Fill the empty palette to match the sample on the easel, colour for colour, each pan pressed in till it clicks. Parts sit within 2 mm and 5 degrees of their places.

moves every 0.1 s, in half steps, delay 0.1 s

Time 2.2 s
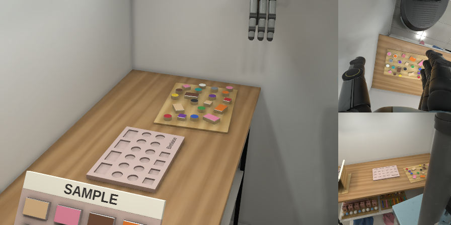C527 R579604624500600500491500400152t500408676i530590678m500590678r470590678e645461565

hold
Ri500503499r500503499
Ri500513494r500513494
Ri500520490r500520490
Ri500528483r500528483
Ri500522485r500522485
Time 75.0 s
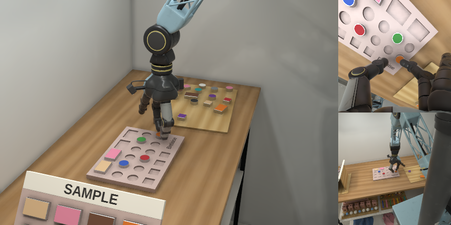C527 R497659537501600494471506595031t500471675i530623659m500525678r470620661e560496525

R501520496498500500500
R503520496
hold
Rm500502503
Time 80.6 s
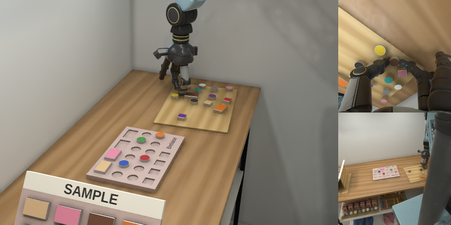C527 R512663627500600500466500594024t500475675i530609669m500522678r470611667e566506576

R489480468e500482474
R480490438
R471494408
R462496388500498500500
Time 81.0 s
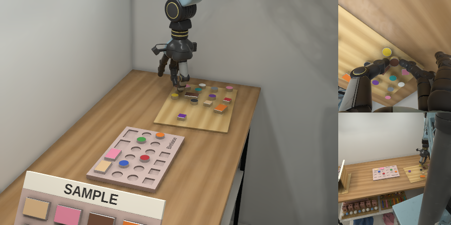C527 R510658620500600500466500594024t500475675i530608669m500522678r470608669e567502571

R458500377
R458502375500498500500
R458500373
R458498375500498500500
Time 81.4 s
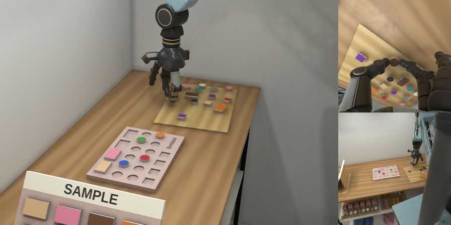C527 R502658596500600500465500594024t500475675i530608669m500522678r470608669e563499556

R458500375
R458500375498498500500
R458500375
R458500375500498500500
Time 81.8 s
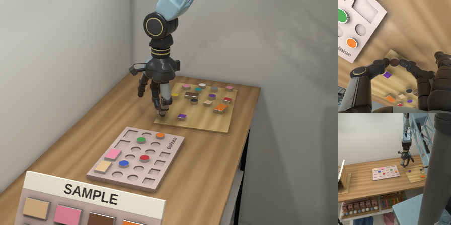C527 R494658570500600500464500593024t500475675i530608669m500522678r470608669e559499541

R458500373
R458500373500498500500
R460500376
R460502378500498502500
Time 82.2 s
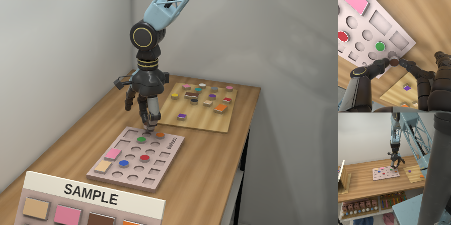C527 R485658544500600500463500593024t500475675i530608669m500522678r470608669e556500524

R459500384
R465500395
R473500418498498500500
R483500446
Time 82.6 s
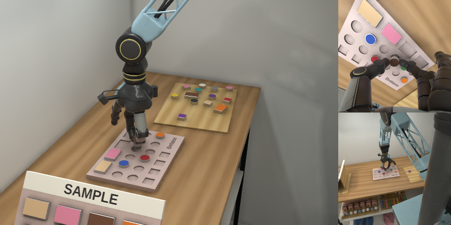C527 R477658521500600500463500593024t500475675i530608669m500522678r470608669e555504510

R490500472
R496500489
hold
hold
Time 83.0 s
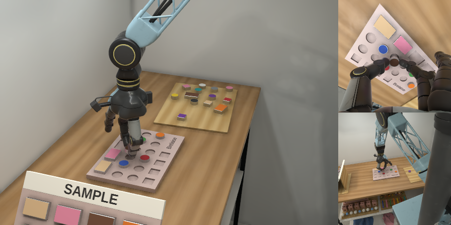C527 R475658513500600500462500592024t500475675i530608669m500522678r470608669e554506506

hold
hold
R500508502
R500516502
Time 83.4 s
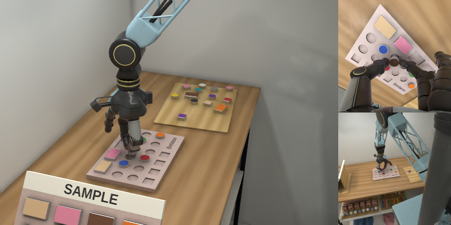C527 R475658513500600499462500592024t500475675i530608669m500522678r470608669e554506506

R500524502
R500522500502500500500t500503500
R500512500t500501500m500499500
Rt500499500m500501500
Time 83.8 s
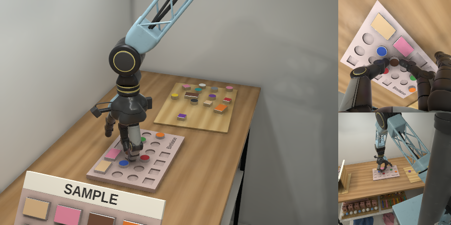C527 R475663513500600500462500592024t500475675i530608669m500522678r470608669e552508506

hold
Rt500499500m500501500
Rt500498500m500501500
Rt500497500m500502500
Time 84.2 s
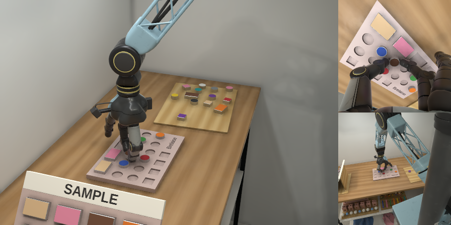C527 R475663513500600500462500592027t500474675i530608669m500524678r470608669e552508506

hold
Rt500497500
hold
Rt500498500
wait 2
R500492500
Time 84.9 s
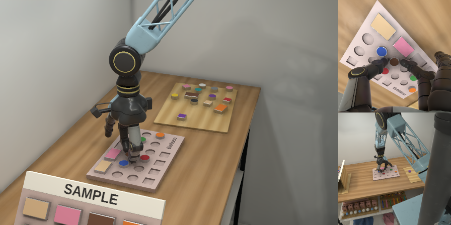C527 R475663513500600500462500592032t500470675i530608669m500525678r470608669e552508506

R502484498498500500500
R507478485492500497500t500501500i500506496m500501500r500506496
R512480474488500496500i500510494r500511492
R512498474490500496500i500513491m500501500r500513491
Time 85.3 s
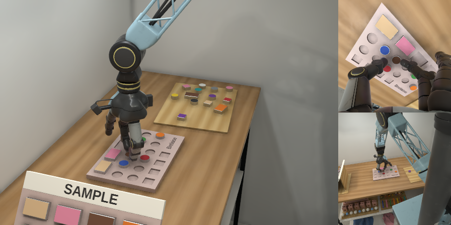C527 R476659511501600497462503592032t500470675i530610667m500526678r470611668e553507507

R509516481492500497500i500509493m500501500r500510492
R504526490i500507495r500506495
R500524498
Rm500502502r500502498
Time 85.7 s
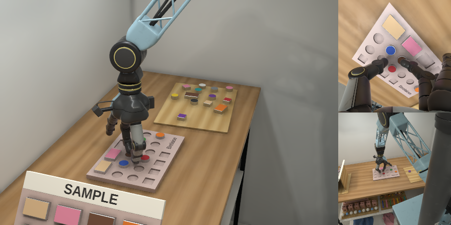C527 R477661508502600494462507592031t500471675i530623659m500525676r470623659e553506509

R501520494m500503503
Rm500504504
hold
R501516494t500497501m500508505
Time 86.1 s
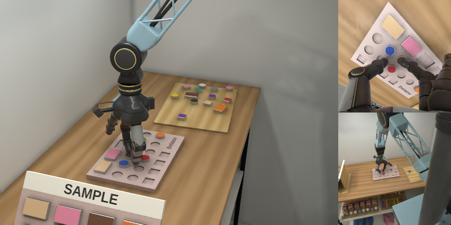C527 R477661508502600494462506592031t500471675i530624657m500525675r470624657e553507508

R501502494m500509505
R501490494i500501499m500510505r500501500
R502484500504498501500m500510504
R506484513510498504500t500499500
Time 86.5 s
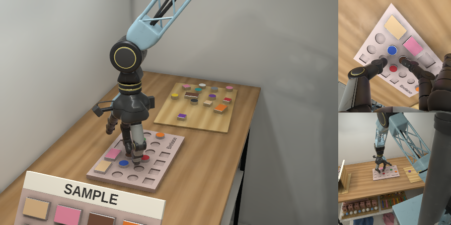C527 R477660507502600494462506592040t500469676i530624657m500532680r470625657e553506508

R520484540510492504500m500499499
R531488572506484503500m500495498
R541492604502478502500m500495497
R550494616500476500500
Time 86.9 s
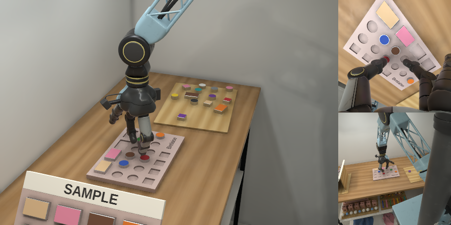C527 R482657518500600500455500589041t500468676i530625657m500532680r470625657e557502508

R553494620500476500500
R553494622500476500500
R553496622500476500500
R553498620500474498500
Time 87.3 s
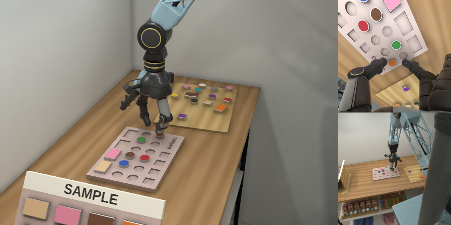C527 R492656543499600500440500580039t500468676i530625657m500530678r470625657e560496525

R551500620500474498500
R553502622500476498500
R553502622500476500500
R553502620500476500500
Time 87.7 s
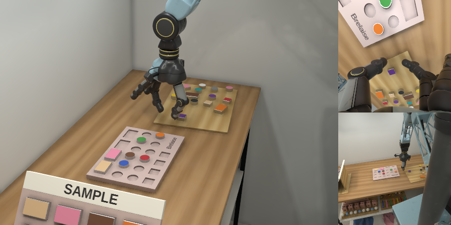C527 R503656568500600500426500568039t500468676i530625657m500530678r470625657e565493543

R551502622500476500500
R551504622500474500500
R553506622500474500500
R551506618500476500500
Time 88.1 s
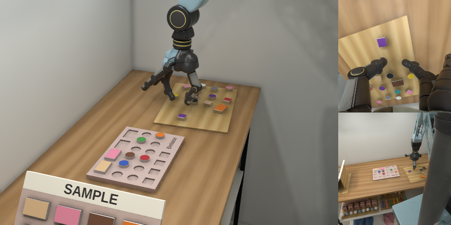C527 R513657593500600500415500552039t500468676i530625657m500530678r470625657e571493561

R547506605500480500500
R538506589500482500500
R528504563500486500500
R517504541502492500500
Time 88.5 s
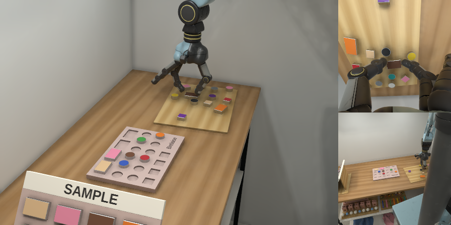C527 R522658613500600499408500539039t500468676i530625657m500530678r470625657e578494577

R509502520
R503500507
hold
hold
R496498501500506500500
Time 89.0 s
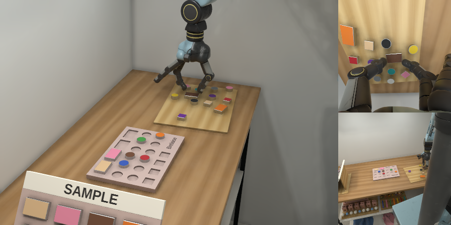C527 R523658617499600500407499537039t500468676i530625657m500530678r470625657e579495581

R489496506500516500500
R478492512500530500500
R468490519500544498500e481512491
R457488525500558500500e474518488
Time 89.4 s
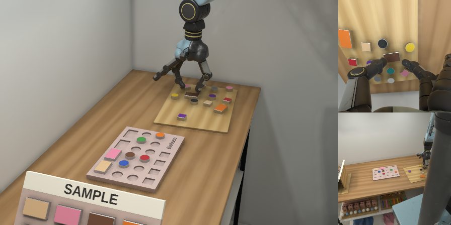C527 R521657619499600500412499547039t500468676i530625657m500530678r470625657e578496579

R452490531500568500500
R448494530500572500500
R446498530500572500500
R448506532502572500500
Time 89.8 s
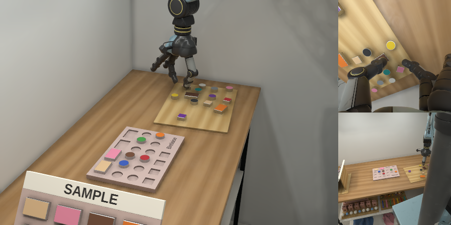C527 R512655624500600500442500582039t500468676i530625657m500530678r470625657e571500576

R448512530502570500500
R453514525502562500500
R462512522502552500500
R475508516502538502500
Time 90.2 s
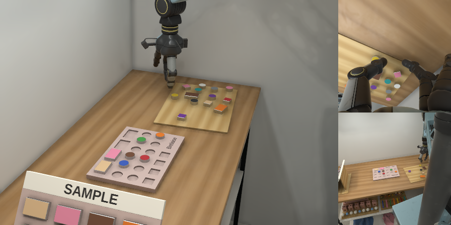C527 R501657630500600500488500599039t500468676i530625657m500530678r470625657e562509573

R484506510500522502500
R493502505500510500500
hold
hold
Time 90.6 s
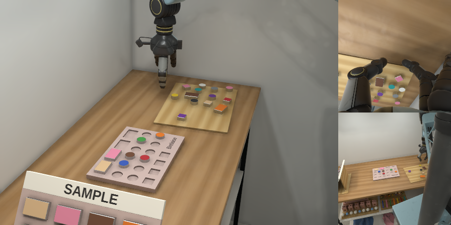C527 R497658633500600500508500600039t500468676i530625657m500530678r470625657e558513572

hold
R511496494502504502500
R527492482500510500500
R557486463500520500500
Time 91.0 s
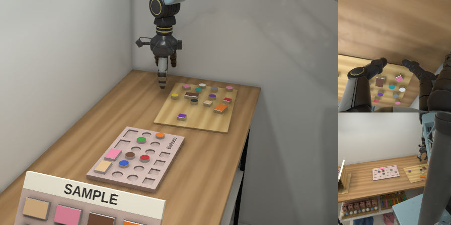C527 R498658632500600500509500600039t500468676i530625657m500530678r470625657e559512571

R579486450500528500500
R595494441500534500500
R593504442500534500500
R570510455500524498500
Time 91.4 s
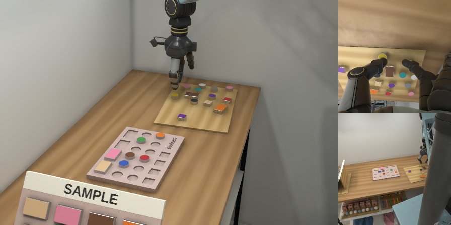C527 R512656623499600500527500596039t500468676i530625657m500530678r470625657e564502565

R543510473500514498500
R518506487498508498500
hold
hold
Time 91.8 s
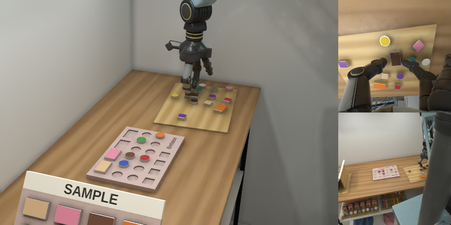C527 R523658616500600500540500592039t500468676i530625657m500530678r470625657e567497562

hold
R500500502500496500500
R502502502500490500500
R501506504500484500500
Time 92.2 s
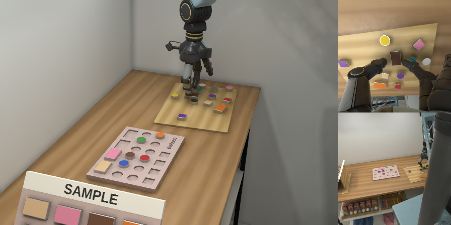C527 R523658617500600500539500592039t500468676i530625657m500530678r470625657e566497562

R503510505500480500500
R502520502500480500500
R502526502500486500500
R502526502500492500500
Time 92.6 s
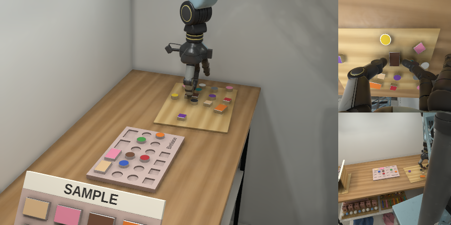C527 R524661617500600500527500596039t500468676i530625657m500530678r470625657e567498565

R500518500
R500510498
hold
hold
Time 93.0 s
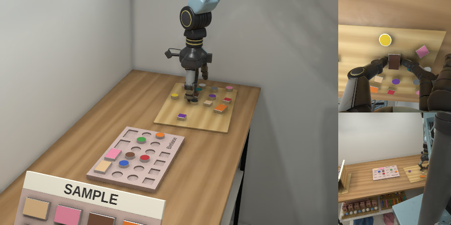C527 R524664618500600500523500597038t500468676i530625657m500530678r470625657e566501567

Rt500503500m500497500
Rt500505500m500495500
hold
Rt500505500m500495500
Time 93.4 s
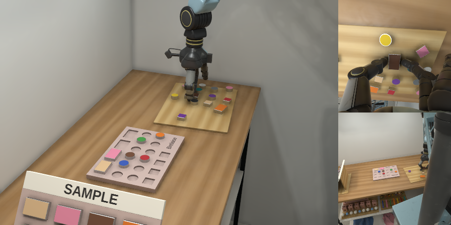C527 R524664617500600500523500597035t500469676i530625657m500528678r470625657e566501567

Rt500505500m500495500
Rt500505500
Rt500502499i500499501m500497499r500499501
Rt500504498i500494506m500495498r500495504
Ri500493506r500494506
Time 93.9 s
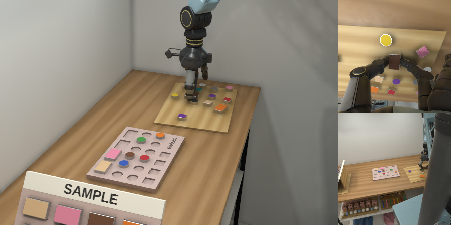C527 R523664617500600500523500597029t500472676i530625657m500524678r470624657e566501567

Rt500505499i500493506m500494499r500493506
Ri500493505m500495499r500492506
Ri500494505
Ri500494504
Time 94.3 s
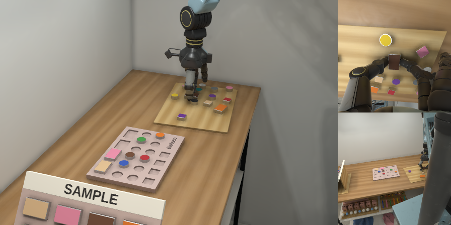C527 R523664617500600500523500597028t500472676i530616664m500523678r470615665e566501567

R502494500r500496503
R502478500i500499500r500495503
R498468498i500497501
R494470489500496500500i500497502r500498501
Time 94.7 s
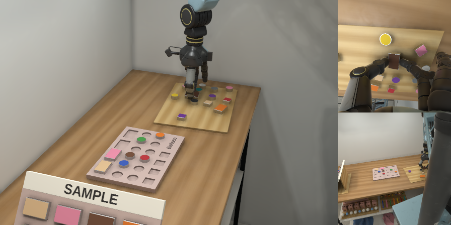C527 R524662618500600500523500597024t500474676i530611667m500521677r470609669e567500566

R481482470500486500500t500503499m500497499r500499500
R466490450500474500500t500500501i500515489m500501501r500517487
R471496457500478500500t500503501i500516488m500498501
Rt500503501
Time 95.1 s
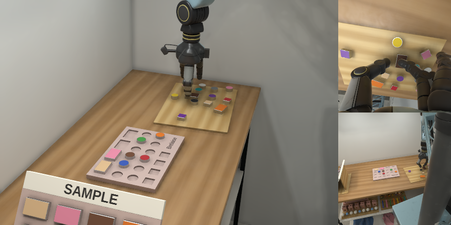C527 R519658610500600500511500599019t500477675i530616664m500519677r470616664e567496562

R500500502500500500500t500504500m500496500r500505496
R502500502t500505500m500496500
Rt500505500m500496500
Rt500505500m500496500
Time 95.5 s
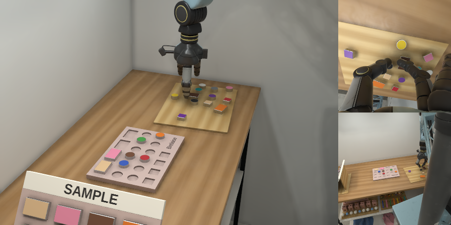C527 R518658609500600500510500599011t500481676i530624657m500515678r470625657e567496561

Rt500505500m500496500
R500500500t500505500m500496500
Rt500499500m500502500
R500494500t500494500m500506500
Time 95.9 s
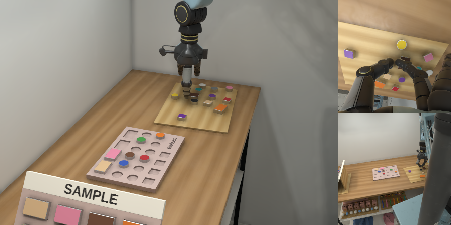C527 R518658609500600500510500599001t500486676i530624657m500511678r470625657e567496561

R500484500t500490500m500510500
R508480503t500489500m500512500
R521482508t500489500m500511500
R545488520
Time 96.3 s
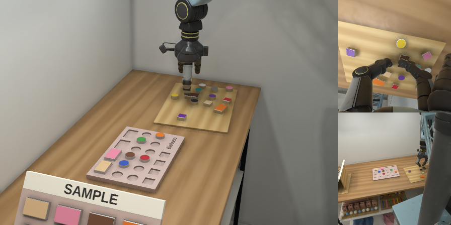C527 R519655610500600500510500599022t500477676i530624657m500522678r470625657e568495560

R568494530
R568498530
R551498523
R527500511
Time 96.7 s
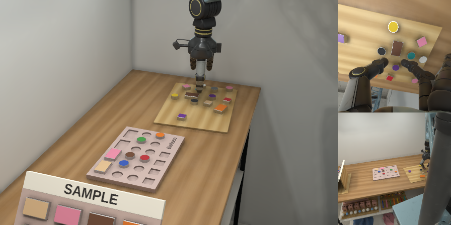C527 R531654615499600500510500599033t500471676i530624657m500527678r470625657e574491564

R510500504
hold
hold
R503500494500506500500
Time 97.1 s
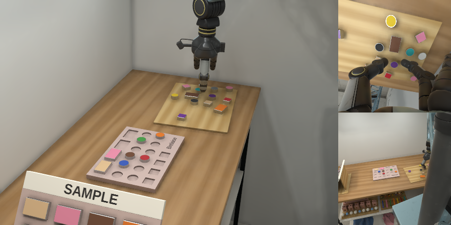C527 R534654616500600500510500599033t500471676i530624657m500527678r470625657e576490565

R505500485500512500500
R507502469500524500500
R512506455500534500500
R515512448500538500500
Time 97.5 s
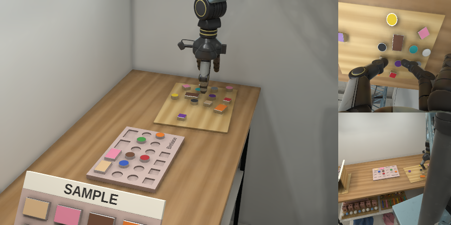C527 R535654612500600500522500597033t500471676i530624657m500527678r470625657e575489563

R515516448500538500500
R509516461500530500500
R506514475500518498500
R504508490500508498500
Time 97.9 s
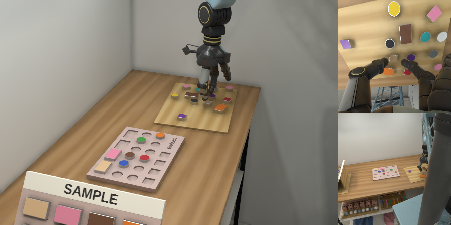C527 R537657603500600500545500589033t500471676i530624657m500527678r470625657e573489557

hold
R500498500
hold
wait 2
R498506498500504500500
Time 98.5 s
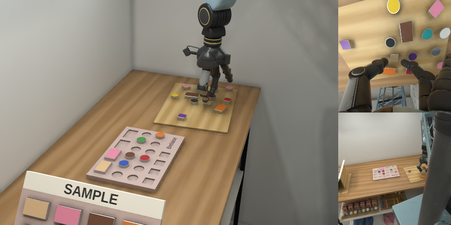C527 R538658602500600500547500588033t500471676i530624657m500527678r470625657e572489555

R498512498500506502500
R498522498500506502500
R500528498500504500500
R498526498
